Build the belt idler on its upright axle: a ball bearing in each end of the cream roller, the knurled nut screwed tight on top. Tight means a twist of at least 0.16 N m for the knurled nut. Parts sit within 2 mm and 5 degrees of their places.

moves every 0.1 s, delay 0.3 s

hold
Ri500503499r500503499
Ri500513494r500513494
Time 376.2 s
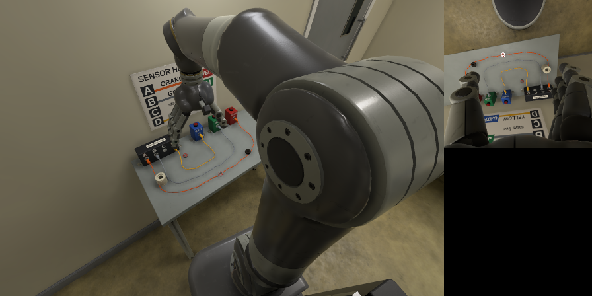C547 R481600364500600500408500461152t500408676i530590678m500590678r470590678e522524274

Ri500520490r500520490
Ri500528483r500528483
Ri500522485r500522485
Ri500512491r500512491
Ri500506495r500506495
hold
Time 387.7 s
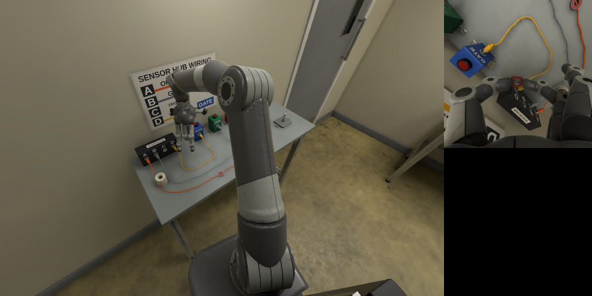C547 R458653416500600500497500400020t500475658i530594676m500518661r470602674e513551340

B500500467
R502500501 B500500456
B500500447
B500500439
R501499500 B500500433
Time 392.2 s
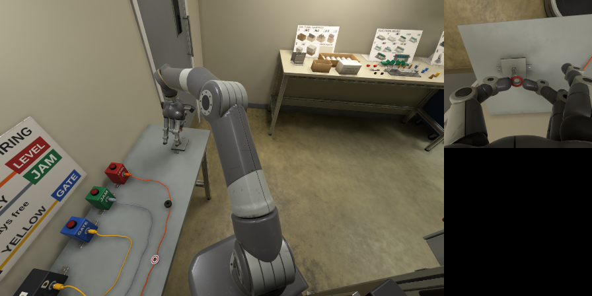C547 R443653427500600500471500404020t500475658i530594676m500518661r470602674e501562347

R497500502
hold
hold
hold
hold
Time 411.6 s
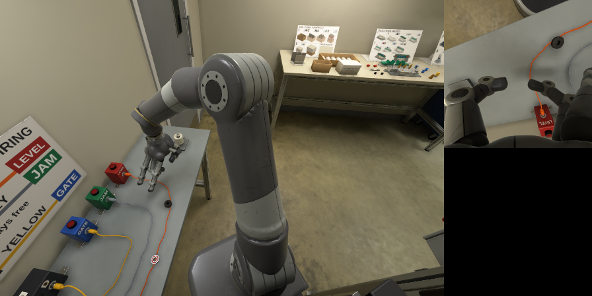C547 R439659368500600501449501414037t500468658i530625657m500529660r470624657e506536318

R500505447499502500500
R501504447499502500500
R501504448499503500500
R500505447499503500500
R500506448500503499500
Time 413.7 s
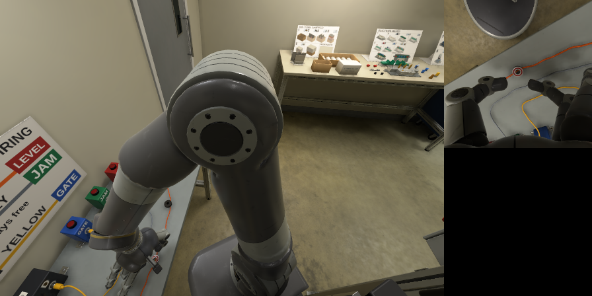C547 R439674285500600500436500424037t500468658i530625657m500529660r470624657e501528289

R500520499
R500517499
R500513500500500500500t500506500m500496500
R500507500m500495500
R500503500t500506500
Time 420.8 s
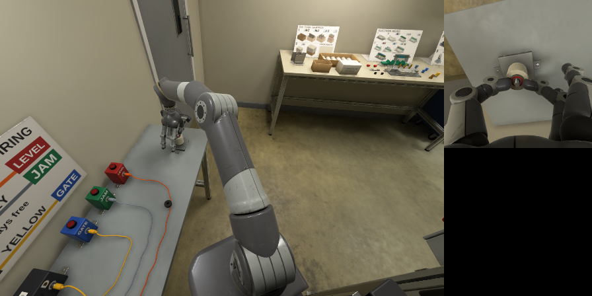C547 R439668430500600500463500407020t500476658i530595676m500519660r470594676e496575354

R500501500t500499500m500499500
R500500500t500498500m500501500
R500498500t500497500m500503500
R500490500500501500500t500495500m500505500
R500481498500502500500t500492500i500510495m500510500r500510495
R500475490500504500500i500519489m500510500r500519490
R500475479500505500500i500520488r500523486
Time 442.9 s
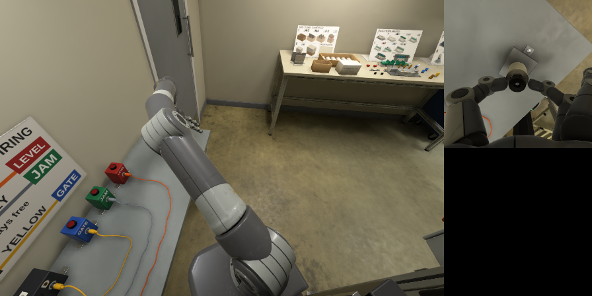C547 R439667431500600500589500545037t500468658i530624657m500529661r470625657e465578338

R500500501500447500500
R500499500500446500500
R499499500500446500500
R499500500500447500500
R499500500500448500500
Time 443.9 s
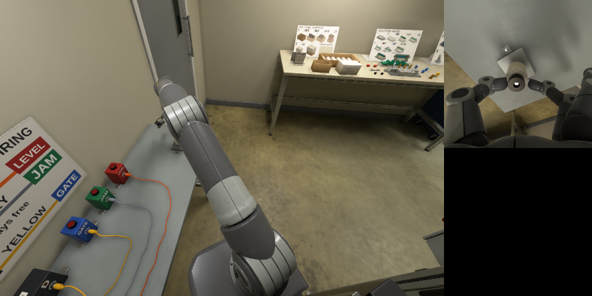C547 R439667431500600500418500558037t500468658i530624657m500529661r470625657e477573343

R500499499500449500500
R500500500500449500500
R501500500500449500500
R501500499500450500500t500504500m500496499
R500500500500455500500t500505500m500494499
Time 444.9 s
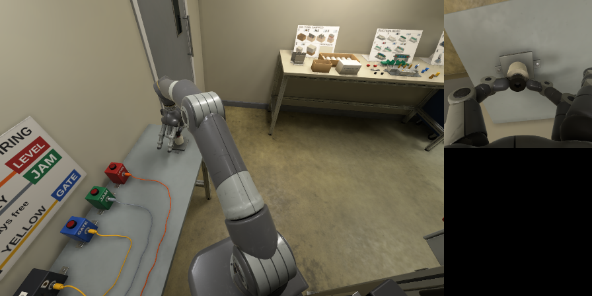C547 R439667430500600500470500405029t500472658i530624657m500525660r470625657e488571349

R500500500500502500500t500505497i500493506m500491495r500493506
R500500500500511500500i500492506m500492496r500492506
R500500500500522500500t500506498i500492506m500491496r500492506
R499499500500535500500i500492506m500491497r500492506
R499499501500546500500i500492505r500492505
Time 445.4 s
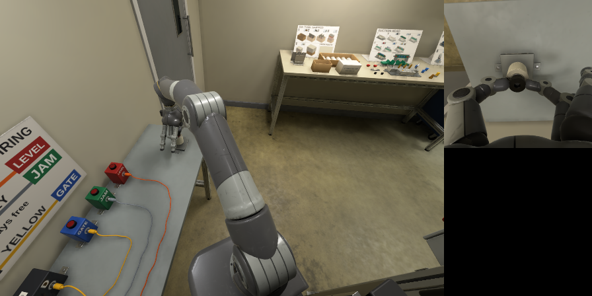C547 R439667430500600500475500403027t500472657i530620661m500523659r470620661e488571349

R499500501500551500500i500492505r500492505e487501494
R500500501500551500500i500492505r500492505
R500499501500551500500i500492505r500492505
R500500501500551500500i500492504r500492505
R500500501500551500500i500493504r500494503
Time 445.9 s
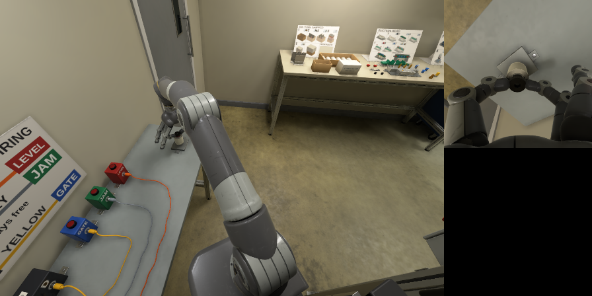C547 R439667431500600500418500443026t500473657i530608669m500522659r470608669e484572347

R500500501500551500500i500494503
R500500501500551500500
R500500501500551500500r500498501
R500500501499552500500
R501500501499553500500
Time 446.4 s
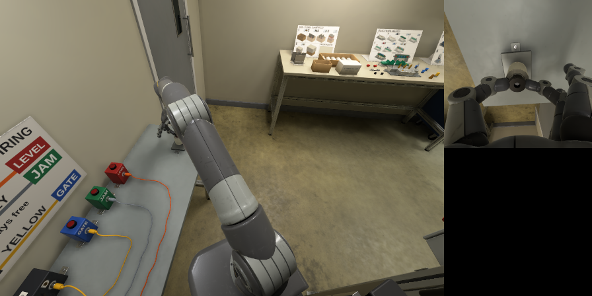C547 R439667431500600500407500538026t500473657i530597675m500522660r470597675e479572344

R501500501500553500500
R501500500500553500500e486505493
R501500500500553500500
R501500500500554500500
R501500500500554500500
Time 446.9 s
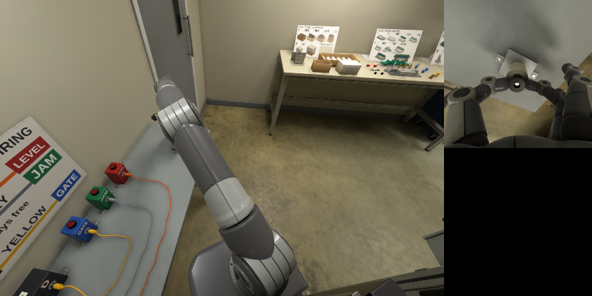C547 R439667431500600500483500599026t500473657i530595676m500522660r470596676e473574342

R501500500500553500500
R501500500500553500500
R501500500500554500500
R500500500500554500500
R500500499500554500500
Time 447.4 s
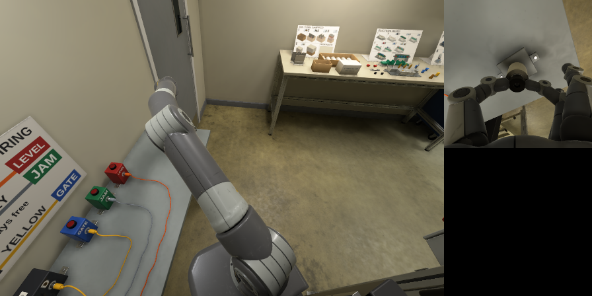C547 R439667431500600500576500565026t500473657i530595676m500522660r470596676e466577338

R500500499500554500500
R500500500500554500500
R500500500499553500500e488516497
R500500500499553500500
R499500500500553500500
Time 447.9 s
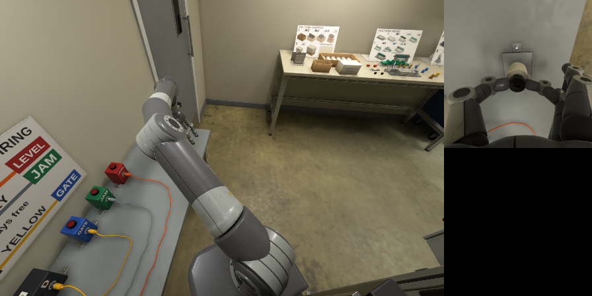C547 R439667431500600501594500466026t500473657i530595676m500522660r470596676e460581335

R500500500500554500500
R500500500500552500500
R499500500500547499500
R500500500500536499500t500503499m500494498
R500500500500521500500t500501500m500499500
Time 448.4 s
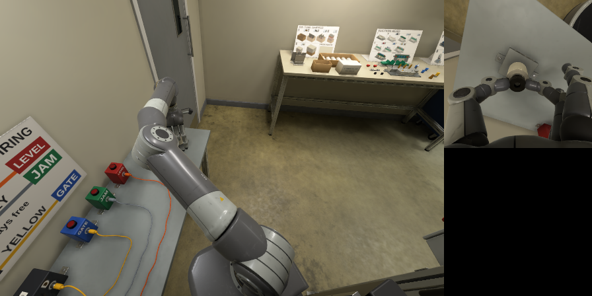C547 R439667431500600500508500400026t500473657i530595676m500523660r470596676e454591333

Rt500498500m500501500
R500500500500498500500t500497500m500502500
R500500500500489500500t500496500m500503500
R500500500500477500500t500496500m500504500
R501500500500465500500
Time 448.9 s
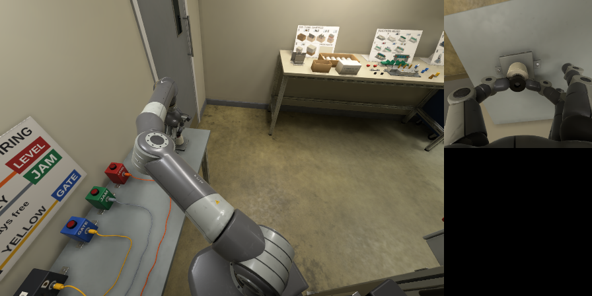C547 R439667431501600500463500407028t500472658i530595676m500524660r470596676e452594333

R502500500500454500500t500499500i500512494m500503500r500512493e505490501
R501500500500448500500i500517491r500517490
R500500500500447500500i500517490r500519489
R501499501500446500500t500501500i500514490r500517488
R501499501500446500500i500511492r500512491
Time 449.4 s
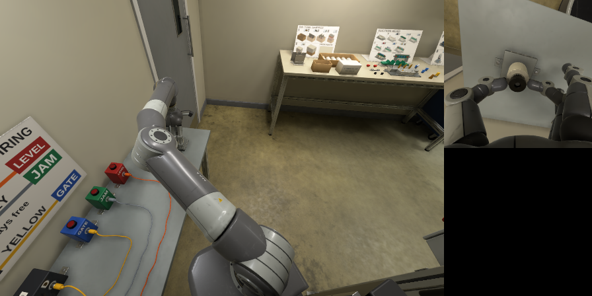C547 R439667431500600500525500403037t500468658i530601674m500528660r470601673e455588333

R500500500500446500500i500510492r500505496
R500500500500447500500i500507494r500505496
R500499501500447500500r500504496
R500499501500446500500
R500499501500446500500r500503497
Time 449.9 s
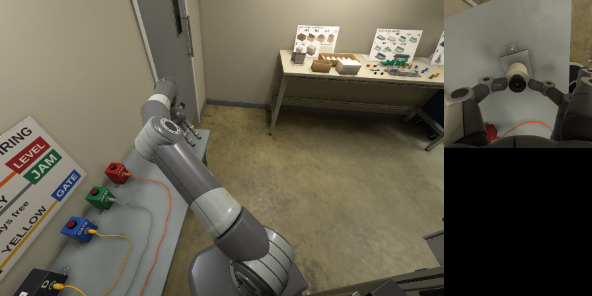C547 R440668431500600501593500464037t500469658i530621661m500529661r470620661e460582335

R500500500499447500500r500505496e510495506
R500500501499447500500
R499500500500447500500r500503497
R500499500500447500500
R500499500500447500500
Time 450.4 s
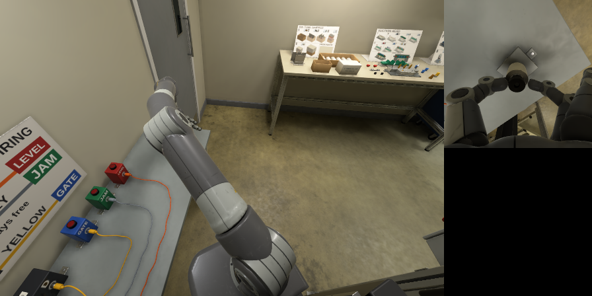C547 R439667431500600500578500562037t500469658i530624657m500529661r470622660e466578338

R499500500500446500500
R499500499500446500500
R499500500500447500500
R500500500499448500500
R500500499499449500500
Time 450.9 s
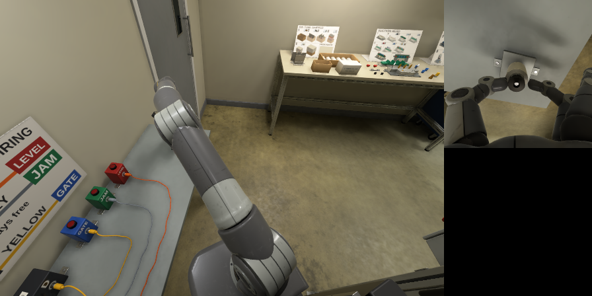C547 R439668431500600500486500599037t500469658i530624657m500529661r470625657e473574341

R500500499500450500500e507498503
R500500499500450500500
R500500499500449500500
R500499500500449500500
R501499500500450500500
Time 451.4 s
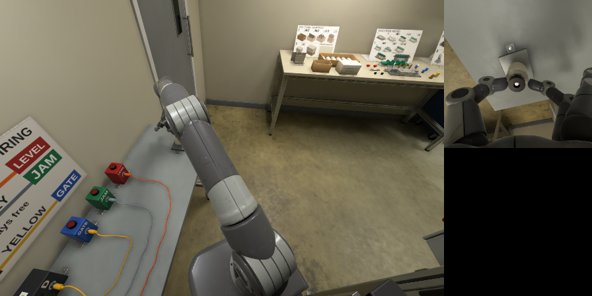C547 R439667431500600500409500540037t500469658i530624657m500529661r470625657e478573344

R500500499500449500500
R501500499500449500500
R501500500500450500500t500503500m500496499
R501500500500455500500t500505500m500494499
R501501500500463500500m500495500
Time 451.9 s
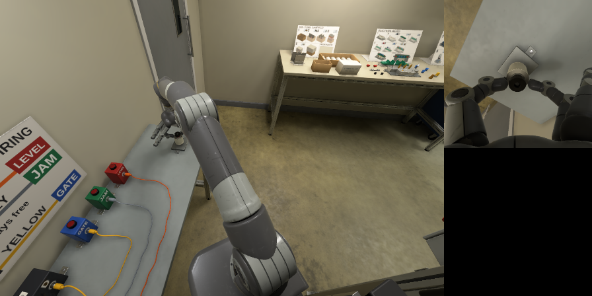C547 R439667430500600500416500446037t500469658i530624657m500529661r470625657e484572347

R500500500500478500500t500504500m500495500
Rt500498500m500499500
Rt500500499i500497502m500495498r500497503
Rt500503498i500493506m500492496r500493506
R500500500500501500500t500506497i500493506m500489495r500493506
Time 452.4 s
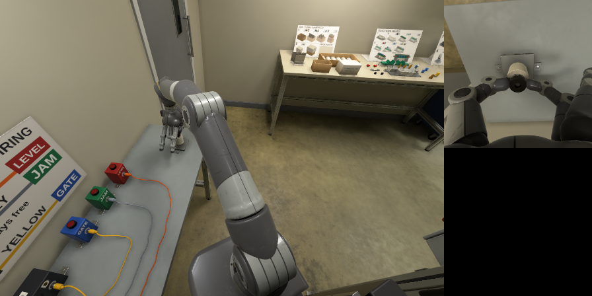C547 R439667431500600500477500403029t500473658i530624657m500525661r470625657e488571349

R500500500500510500500t500510495i500492506m500484491r500492506
R500499500500522500500t500512494i500492506m500480489r500492506
R500499500500535500500t500514494i500492506m500479489r500492506
R499499501500546500500i500492505m500479490r500492505
R499499501500550500500i500492505r500492505e487502494
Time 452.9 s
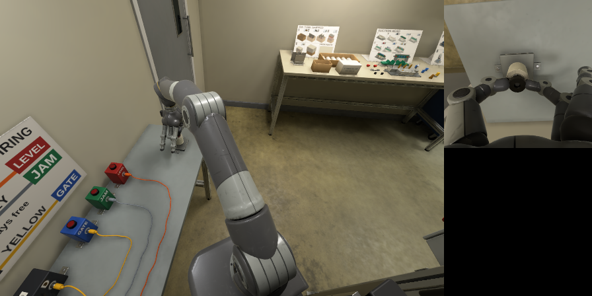C547 R439668430500600500470500405026t500473657i530617663m500522659r470618663e488571349

R499499501500551500500i500492505r500492505
R499499501500551500500i500492505r500492505
R500499501500551500500i500493504m500479489r500493504
R500499501500551500500
R500499501500551500500
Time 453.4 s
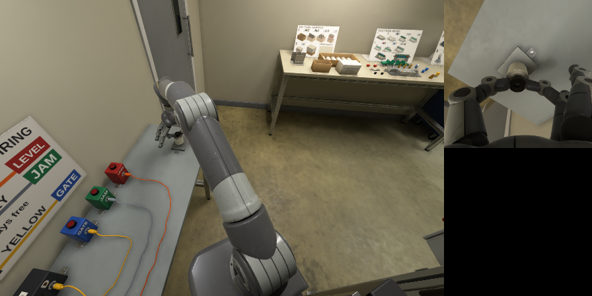C547 R439667431500600500409500459025t500474657i530605671m500522659r470606671e483572346

R500499501500551500500r500498501
R500499501500551500500
R500499501500551500500
R500500501500551500500
R501500501500551500500
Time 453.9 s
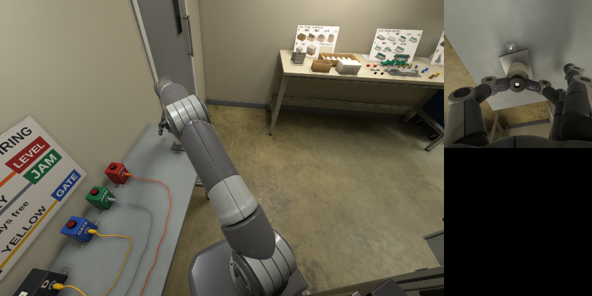C547 R439667431500600500416500554025t500474657i530598675m500522659r470599675e478573344

R501499501500551500500e487505495
R501499501500551500500
R501499501500551500500
R501500500500551500500
R501500500500552500500
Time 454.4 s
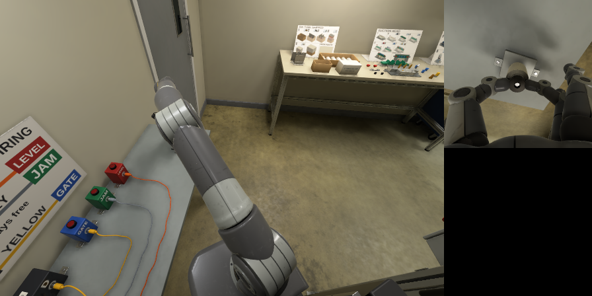C547 R439668431500600500500500600025t500474657i530598675m500521659r470598675e472575341

R501499500500552500500
R501500500499551500500
R501500500499551500500
R501499500500551500500e486511494
R500500499500551500500
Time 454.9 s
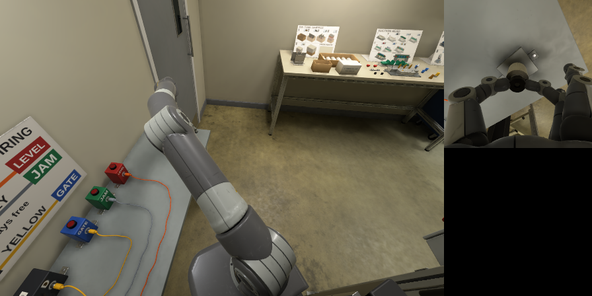C547 R439668431500600500589500546025t500474657i530598675m500522659r470598675e465578337

R500500500500552499500
R500500500500551500500
R500499500500550500500
R500499500500545500500
R500500500500538500500
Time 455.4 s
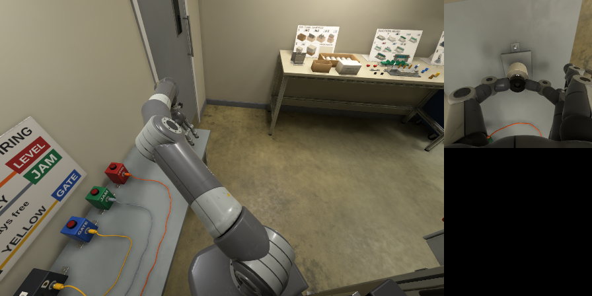C547 R439668431500600500591500459025t500474657i530598675m500522659r470598675e459583335

R500500500500530500500
R500499500500525500500
R500499500500522500500
R500500500500522500500
R500499500500521500500
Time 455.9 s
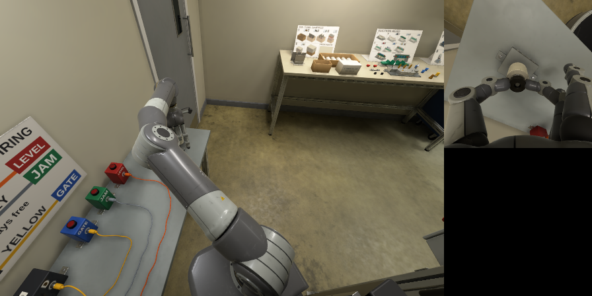C547 R439668431500600500530500405025t500474657i530598675m500522659r470598675e455589333

R500499500500520500500
R500500500500520500500
R500500500500519500500
R500499500500518500500
R501499500500517500500
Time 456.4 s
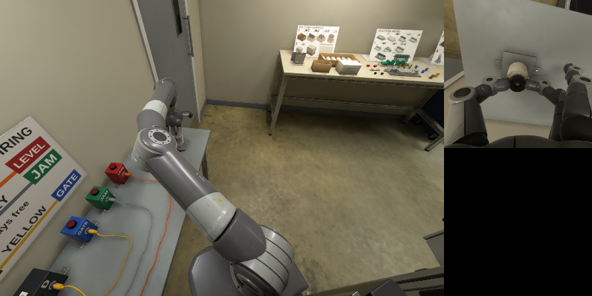C547 R439668430500600500494500400024t500474657i530598675m500522659r470598675e453591333

R501500500500512500500
hold
hold
R500499500t500511495i500499500m500482491r500499500
R500498500t500504498m500493497
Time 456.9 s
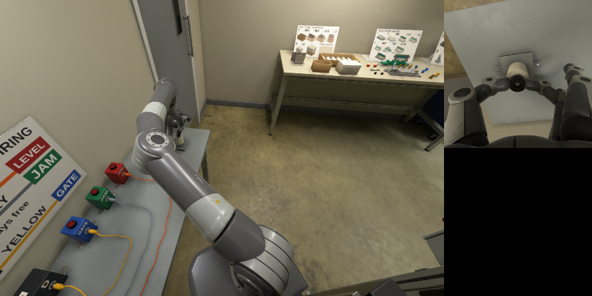C547 R439668430500600500464500407025t500474657i530598675m500522659r470598675e452593333

Rt500499500i500501500m500500501r500501500
R500498500t500498500i500501500m500501500r500501500
R500497500t500497500m500502500
R500495500t500496500m500503499
R500489500t500489502i500512493m500512500r500512493
R501481500t500489506i500519488m500515506r500515491
R501471500t500492505i500519487m500511506r500515490
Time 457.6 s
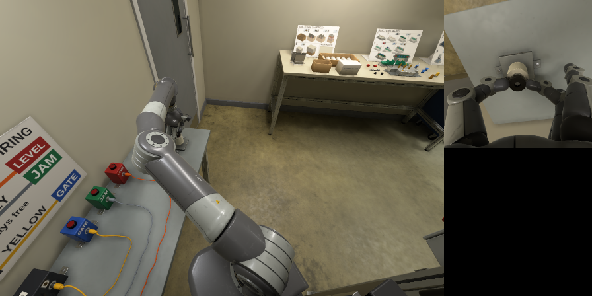C547 R439667431500600500463500407030t500471658i530599675m500525661r470598675e452593333

R500464499i500514489r500513490
R500461499i500509492r500512490e507489503
R500462500i500506495r500510492
R500471500
R500479501
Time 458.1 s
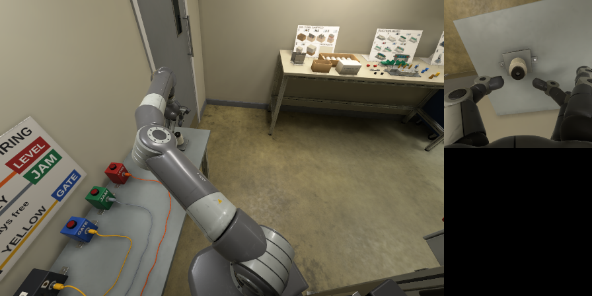C547 R439654430500600500463500407055t500460662i530618662m500539666r470614665e455588333

R500489501t500499500
hold
hold
hold
Ri500500499
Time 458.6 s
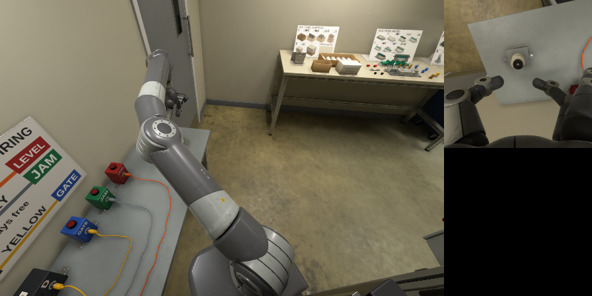C547 R439640431500600500463500407056t500460663i530624657m500539666r470625657e458583334

hold
Ri500501499
hold
hold
hold
hold
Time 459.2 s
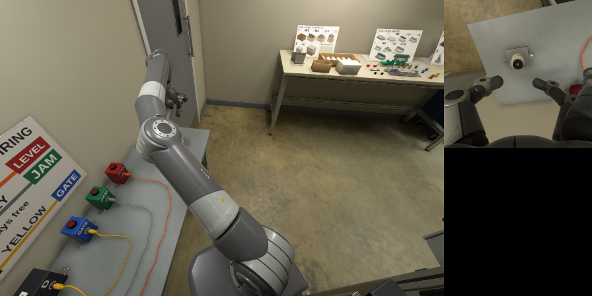C547 R439640431500600500463500407057t500459664i530624657m500539666r470625657e458583334

hold
hold
hold
hold
hold
